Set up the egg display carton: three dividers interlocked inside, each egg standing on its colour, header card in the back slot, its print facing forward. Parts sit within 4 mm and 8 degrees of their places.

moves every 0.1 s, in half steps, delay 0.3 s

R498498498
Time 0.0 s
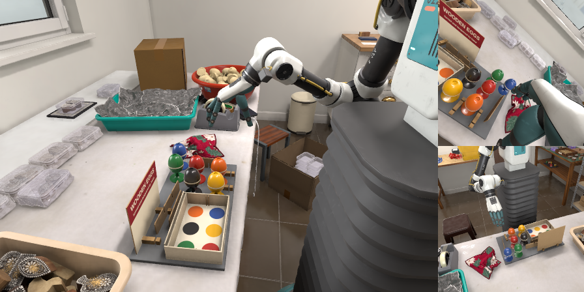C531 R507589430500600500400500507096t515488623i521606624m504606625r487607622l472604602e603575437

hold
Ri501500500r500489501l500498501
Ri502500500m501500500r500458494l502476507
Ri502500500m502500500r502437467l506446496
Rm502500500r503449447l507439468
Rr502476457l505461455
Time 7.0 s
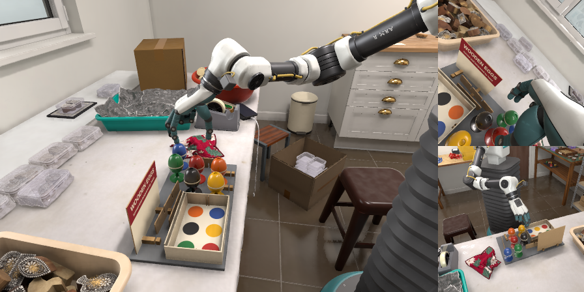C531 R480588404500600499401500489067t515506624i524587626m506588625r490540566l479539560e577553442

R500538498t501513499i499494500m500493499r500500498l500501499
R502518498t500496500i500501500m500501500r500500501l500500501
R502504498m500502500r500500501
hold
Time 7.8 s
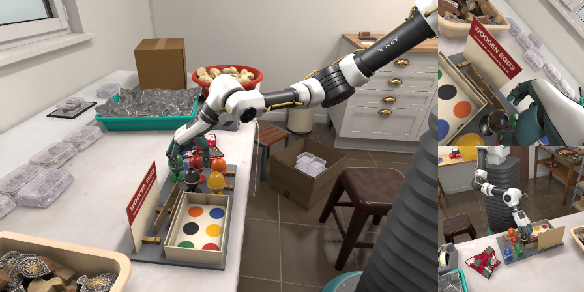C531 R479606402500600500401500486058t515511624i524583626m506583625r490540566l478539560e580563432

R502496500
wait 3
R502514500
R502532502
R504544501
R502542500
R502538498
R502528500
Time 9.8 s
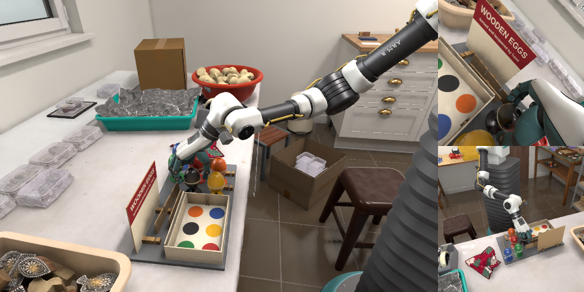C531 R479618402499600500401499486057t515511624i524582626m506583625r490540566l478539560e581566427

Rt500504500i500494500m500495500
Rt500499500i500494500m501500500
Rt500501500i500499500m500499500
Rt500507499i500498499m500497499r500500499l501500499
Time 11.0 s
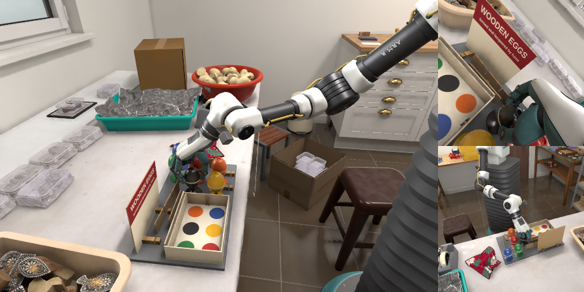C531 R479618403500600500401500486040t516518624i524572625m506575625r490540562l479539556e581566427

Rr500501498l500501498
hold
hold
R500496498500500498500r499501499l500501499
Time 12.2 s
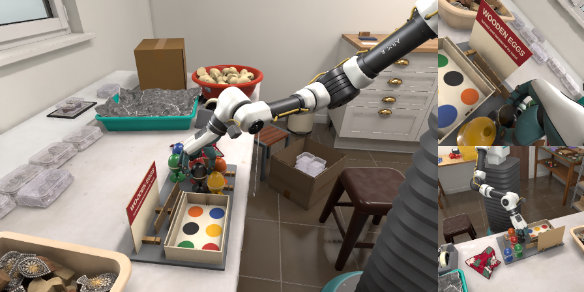C531 R484615404501600500401501486040t515518624i524572625m506575625r490542556l478542551e584565433

R502508498
hold
hold
hold
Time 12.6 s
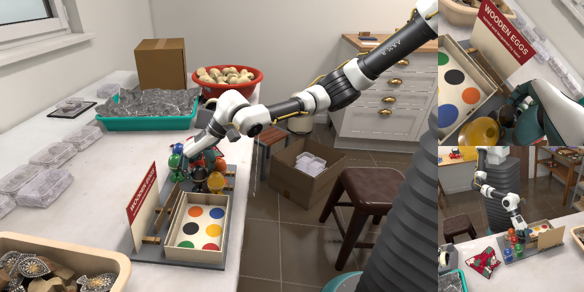C531 R484618403501600501401501486040t515518624i524572625m506575625r490542556l478542551e584566432

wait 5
Rt500510499i499496499m500494499r500501500
R500494498t500503500i500498500m500498500
Rt500499500i500501500m500501500r500499500
R500490498t500497500i500504500m500504500r500499500
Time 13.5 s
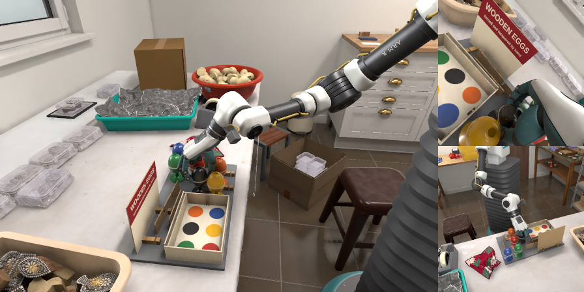C531 R484618403501600501401501486040t515518624i524571625m506575625r490542556l478542551e584566431

R502482500t500496500i500506500m500505500
R502470500t500492500i500511500m500509500r500499504l500499504
R502460498t500495500m500505500l500499503
R502458498i500505500r500499507l501498506
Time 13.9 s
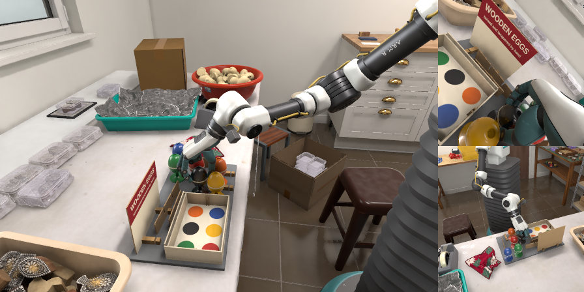C531 R484618403501600501401501486044t515516625i524573625m506576626r490542556l478542551e584566431

R502470498l500500503
R502486498r500500504l500500503
Rl500500502
Rr500500502
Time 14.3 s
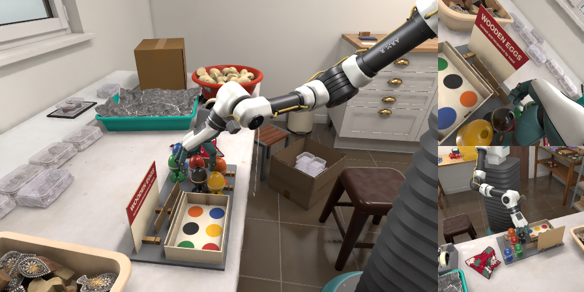C531 R484611403501600501401501486059t515510625i524583626m506583626r490540562l479540556e583564434

hold
Ri500501500m500499499
Rt500495501i498507501m499488496
Rt500487500i495515500m498470480l500500501
Rt500481499i494519499m499465462
Rt500483498i493515498m501474459
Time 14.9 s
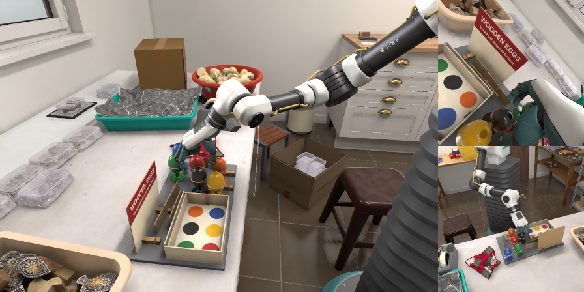C531 R484610403501600501401501486059t515510625i524584626m506582625r490540566l478540558e583563435

Rl501499501
hold
Rm500500494
hold
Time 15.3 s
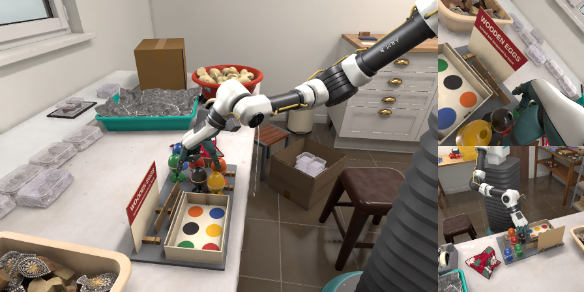C531 R484610403501600501401501486070t515490624i516605624m506544584r490540566l478540559e583563435

hold
hold
R496484499502504500500t500515501i500489501
R490474498503510503500t500517501i500488501
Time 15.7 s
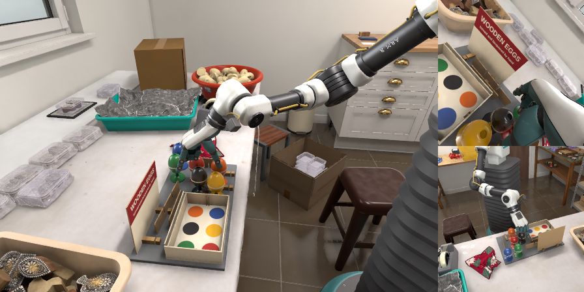C531 R484610403501600501401501486071t515488623i515604624m506543575r490540566l479539560e583563435

R481474494505518507500t500515501i500487501
R473482492508524512500t500513500i500489500
R465486490509528514500t500514500i500488500
R461484491509532514500t500513500i500490500
R459484491509532514500t500511500i500489500
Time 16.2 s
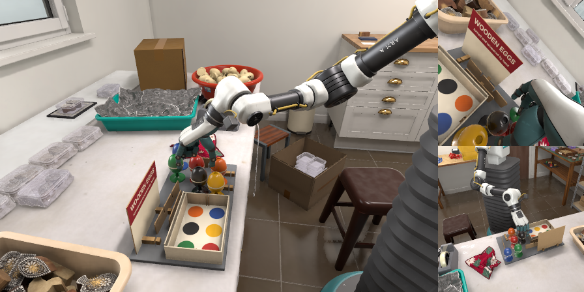C531 R482607403499600503400499492050t515503624i515592625m506543575r490540566l479539560e582564433

R461486491511532515500t500509500i500488500
R465496490510528512500t500508500i500487500
R471506492508524510500t500509500i500487500
R483520494507516508500t500509500i500494500
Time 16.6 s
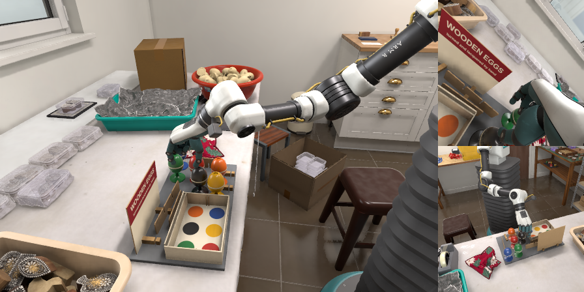C531 R474605402492599509401490512028t515518624i515578626m506543575r490540566l479539560e579567420

R495526497503508505500t500504500i500494500
R500518500t500504500
Rt500502499i500494499m500500499l500500499
Rt500502500i500499500l500500499
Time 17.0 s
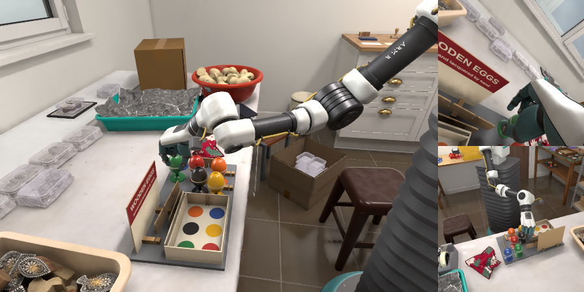C531 R467606401487598517405483528010t515529625i515564626m506543575r490540566l479539560e575568407

Rl500501500
R504496499i500502500l500500501
R504508499m500500501
R502530498
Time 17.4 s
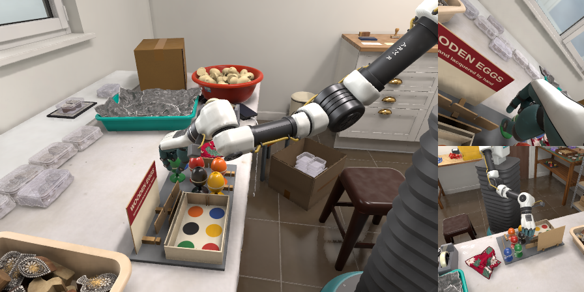C531 R467609401486598517406482528004t515533624i516560626m506543574r490540566l479539559e575568406

R500550500
R500556498
R502552498
R502542498
R502528500
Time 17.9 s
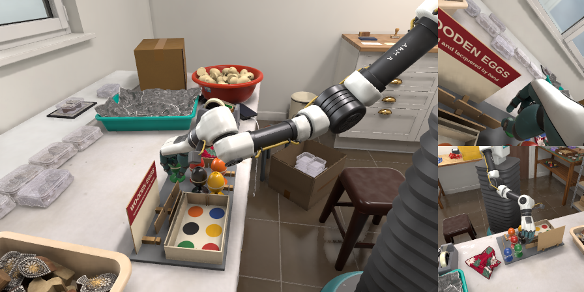C531 R467615401487598517406482528005t515533625i516561625m506543575r490540566l479539560e575568405

hold
hold
hold
hold
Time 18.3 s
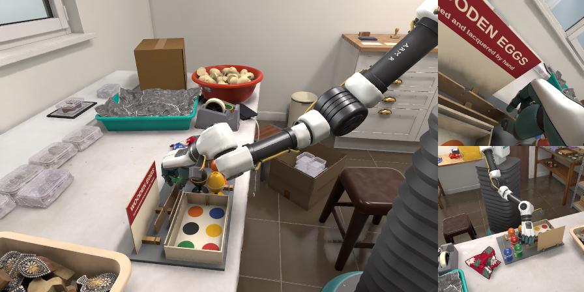C531 R467624401487598517406482528005t515533625i516561625m506544575r490540566l479539560e575568401

hold
hold
hold
R504496501
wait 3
Rt500506500i500495500
hold
Rt500506500i501495500
Rt500505500i501495500
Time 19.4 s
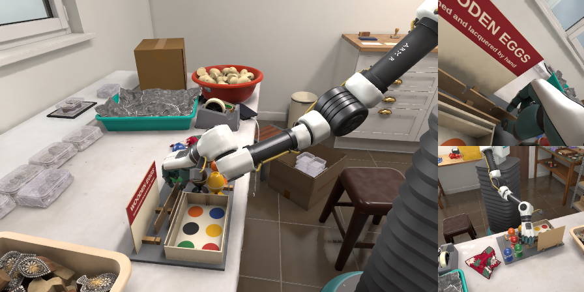C531 R467625401486598517406482528005t515533625i516561625m506544575r490540566l479539560e575568401

Rt500505500i501495500
Rt500503499i500497499m500500499
Rt501506497i501493497m500500498r500500499l500500498
Rt501511495i502490495m500500497r500500497
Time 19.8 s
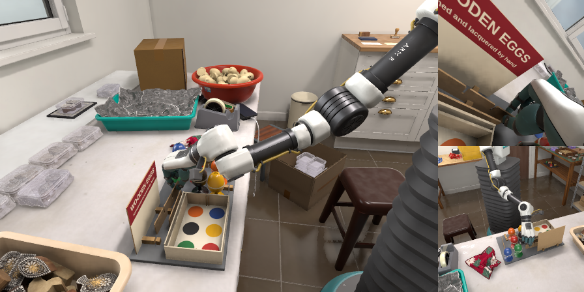C531 R467625401486598517406482528000t515539625i516555626m506543575r490540566l479539560e575568401

R502492500t501512496i502489496m500500497l501500497
R502486498t501511496m500500497r500500497l501501497
R502480498m500500497r500500497
R504474499m500500497l500500498
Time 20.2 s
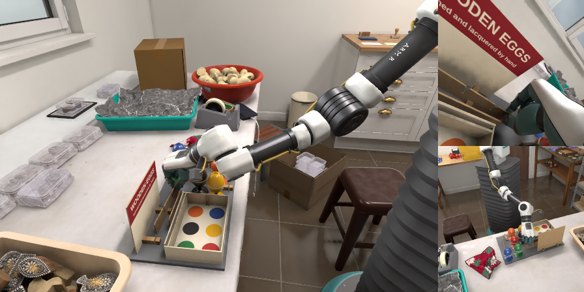C531 R467625401486598517406482528000t515541624i517554625m506544573r490540565l479539559e575568401

R504466501m500500497r500500497l500500498
R504456501
R505442495501500496500m500500497r500500497l500501498
R513428489498498489500
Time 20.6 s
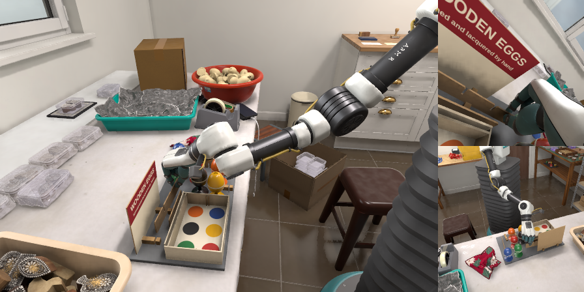C531 R467622401486598517406482528000t515541624i517554626m506544569r490540561l479540556e575568402

R523432479496498481500m500500497r499501498l500501498
R535452471496496470500
R541472464496496464500m500501498l500501498
R542482460494494462500r500501499
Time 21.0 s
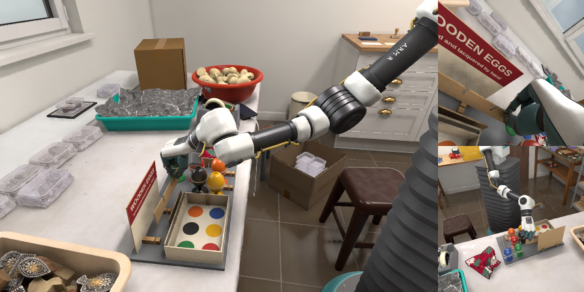C531 R468612400489598517405485528000t515541624i517554626m506544566r491540558l479540553e575568405

R542486460494494464500
R543488462494494464500
R540500466495496466500r500502499
R536520469495496468500
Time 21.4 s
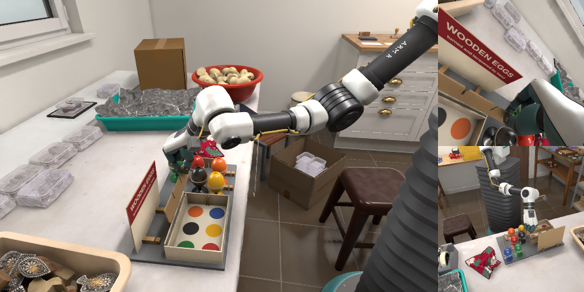C531 R475606394510599513404506526000t515541624i517554626m506545563r490541557l478541551e572566402

R528536477497498477500
R515538487499498487500
R507528497
R502512500
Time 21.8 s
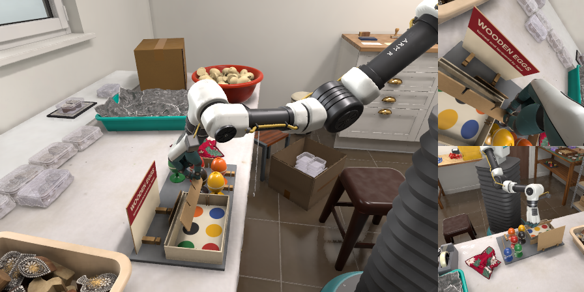C531 R483607387532594510407529522000t515541624i517554626m506545563r490543556l478542551e569563397

hold
hold
hold
R503498495501502504500
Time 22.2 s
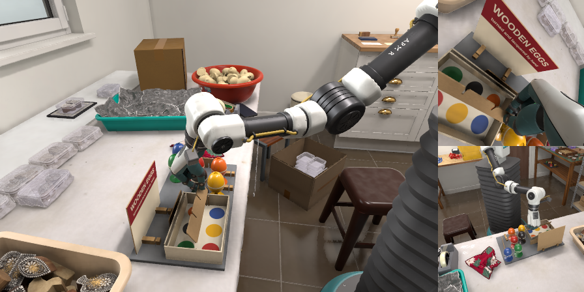C531 R485613385537592510408534521000t515541624i517554626m506545563r490543556l478542551e568563395

R506500491502504509500
R506502491503504507500
R505502495503502503500
R500500498
R502500498502500500500t502510497
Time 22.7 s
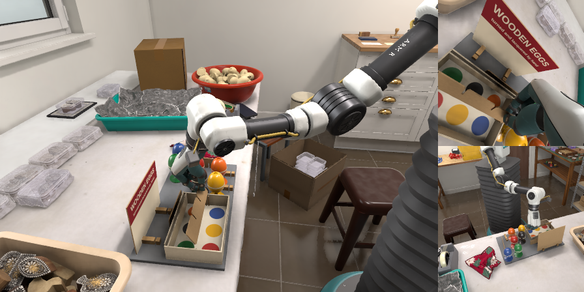C531 R485613384535593510408532522000t515541624i517554626m506545563r490543556l478542551e569564394

R503500497
R503500497
R502502498498500502500
R502502500496500501500
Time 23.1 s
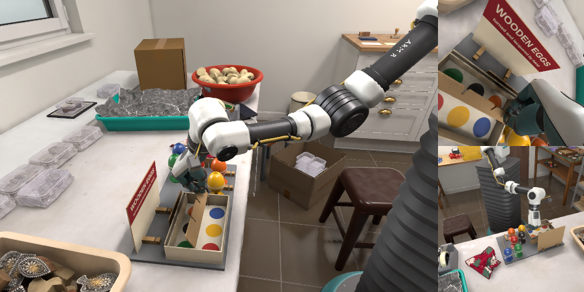C531 R485614384534593511408530523000t515541624i517554626m506545563r490543556l478542551e570564393

R503504503494500501500
R502502500
R502500500497500503500
R502498500500500510500
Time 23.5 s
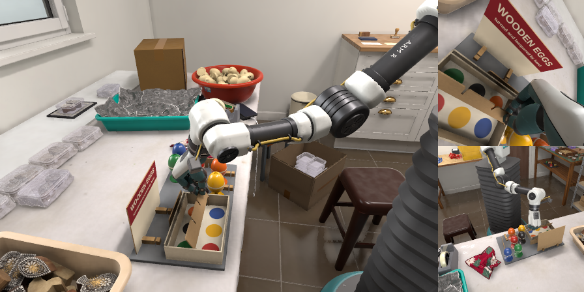C531 R486615383533594510408530523000t516541624i517553626m506545563r490543556l478542551e570565393

R506496499502500519500
R513496499503500525500
R517494498504502530500
R517494498503502531500
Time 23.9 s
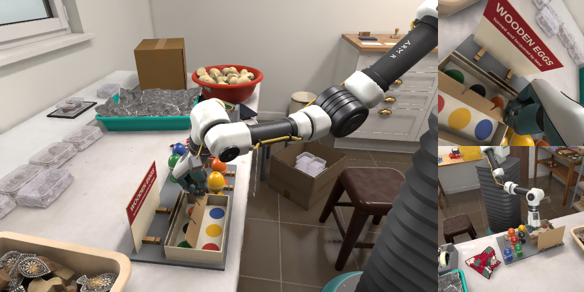C531 R485616383531595508407528522000t515541624i517553626m506545563r490543556l478542551e571566395

R517496498503500531500
R517498498503500531500
R519500498504500530500
R519502498504500530500
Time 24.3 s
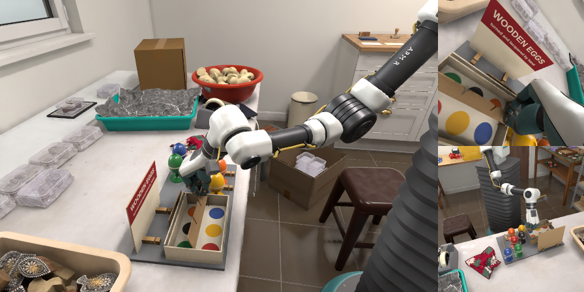C531 R487616383513599510403510524000t515541624i517554626m506545563r490543556l478542551e580572399

R517504498503500523500
R511504498503500515500
R507500497500500508500
hold
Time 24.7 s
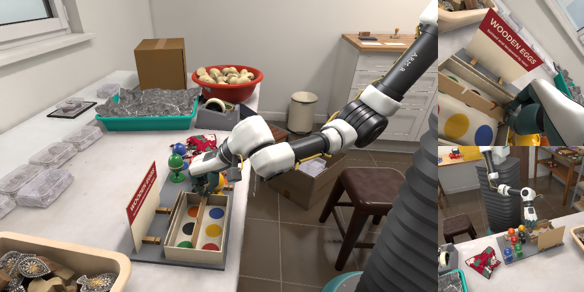C531 R489616383493599513403490523000t515541624i517554626m506545563r490543556l478542551e591578402

R502498498
hold
hold
hold
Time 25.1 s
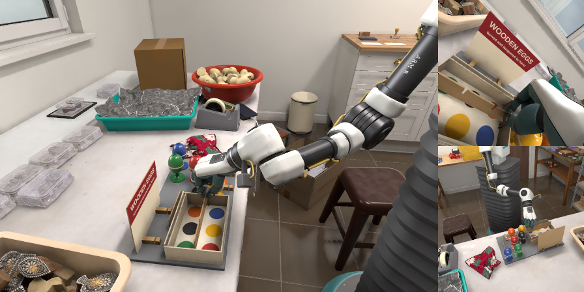C531 R490617383485598514404482523000t515541624i517553626m506545563r490543556l478542551e594579403

R500502500501500496500
R500510500501500494500
R500516500
R502520500
R502518500
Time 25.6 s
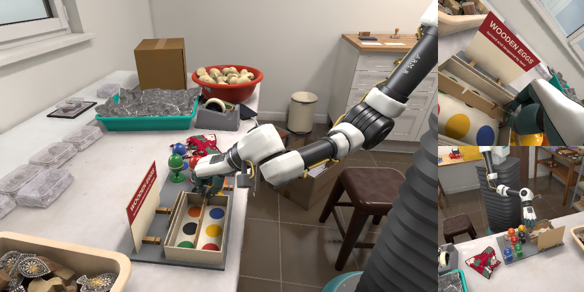C531 R490618383486598514404483523000t515541624i517553626m506545563r490543556l478542551e594579403

R502516498
R500510498
R500506498
hold
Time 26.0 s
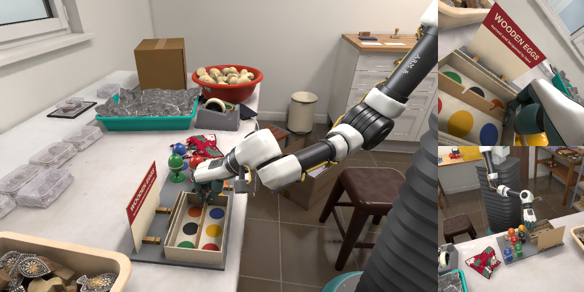C531 R490622383488598514404485523000t515541624i517553626m506545563r490543556l478542551e594579402

hold
hold
hold
hold
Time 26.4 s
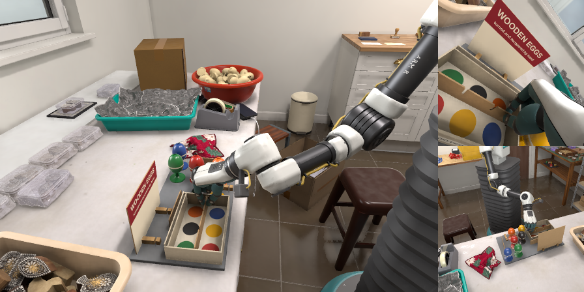C531 R490624383488598514404485523000t515541624i517553626m506545563r490543556l478542551e594579401

R502500500
hold
hold
R502498498t502507498i501492497
R502496498t500503499i500497499
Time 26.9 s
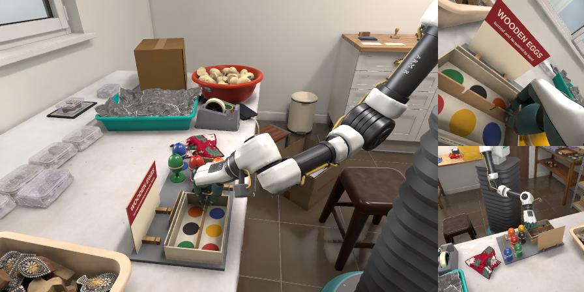C531 R490624383488598514404485523000t515541624i517553626m506545563r490543556l478542551e594579401

Rt500499500i500501500
R502492498t500497500i500503500
R503474497t500495500i500505500
R508456492t500491500i499509500m500500502r500498504l500499504
